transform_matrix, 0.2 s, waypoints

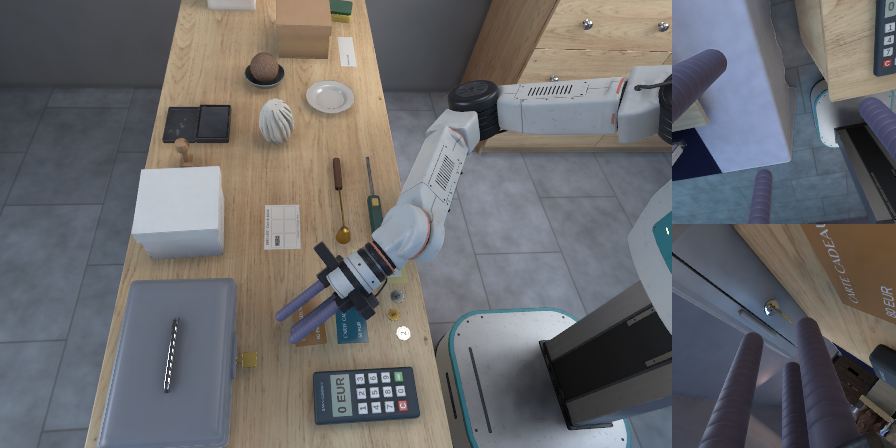R 745 20 920, 80 46 -39, -34 -18 -92, 33. L 628 334 1103, 0 0 -100, 0 -100 0, 116. Camera 743 262 1592, -10 -54 -83, -99 7 8
right matrix: 0.494 -0.345 0.798 0.745 -0.869 -0.182 0.459 0.020 -0.013 -0.921 -0.390 0.920; gripper: 0.033
left matrix: 1.000 -0.001 -0.002 0.628 -0.001 -1.000 -0.001 0.334 -0.002 0.001 -1.000 1.103; gripper: 0.116

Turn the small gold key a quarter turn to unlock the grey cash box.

right matrix: 0.502 -0.335 0.798 0.738 -0.865 -0.197 0.461 0.016 0.003 -0.921 -0.389 0.927; gripper: 0.062
left matrix: 1.000 -0.001 -0.001 0.628 -0.001 -1.000 0.000 0.333 -0.001 0.000 -1.000 1.103
